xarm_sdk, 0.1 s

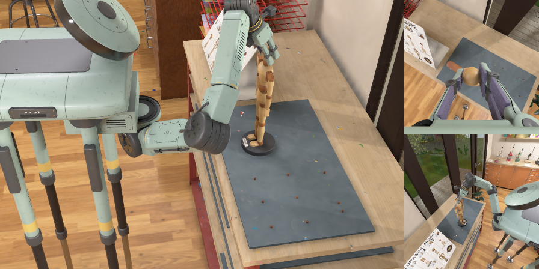R 616 104 378, 40 30 -87, 60 -80 1, 32. Base. Camera 353 -1294 1293, 4 75 -66, 100 -4 1
arm.set_servo_cartesian([615.5, 103.7, 378.2, 179.5, -30.0, 37.4])
arm.set_gripper_position(226)
base.move(0.0, 0.0, 0.0)

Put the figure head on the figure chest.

arm.set_servo_cartesian([615.6, 103.7, 378.0, 179.5, -29.9, 37.4])
arm.set_gripper_position(369)
base.move(-0.1, 0.2, 0.0)
